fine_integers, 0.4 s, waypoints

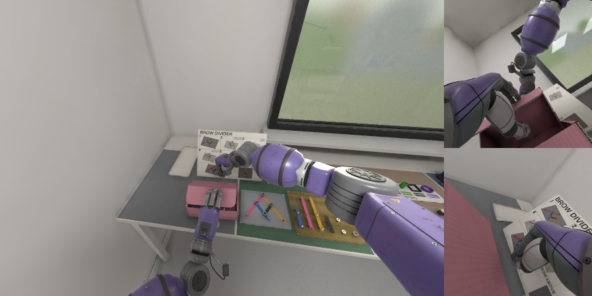R 603 16 106, 2 2 -100, 75 66 3, 0, tips 14 42 124, 21 51 126, 4 50 125, -13 51 121. L 451 26 135, 92 -17 -35, -34 6 -94, 54, tips 15 -13 124, 21 -81 125, 4 -82 125, -12 -82 122. Base. Camera 153 3 635, 77 3 -64, 3 -100 0
60332,1649,10643,12873,28514,372,0,1424,4185,12351,2142,5131,12563,377,4993,12505,-1265,5133,12121,45106,2649,13499,-13522,16216,-11268,5401,1491,-1263,12422,2104,-8083,12521,397,-8245,12543,-1248,-8182,12159,0,0,0

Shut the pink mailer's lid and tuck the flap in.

60119,1778,10194,12870,28521,373,0,1504,4575,12253,2109,4878,12469,407,4998,12445,-1266,5178,12123,44868,2737,13120,-13506,16214,-11267,5193,1501,-1350,12420,2106,-8114,12566,395,-7725,12455,-1252,-8175,12164,68,20,-2
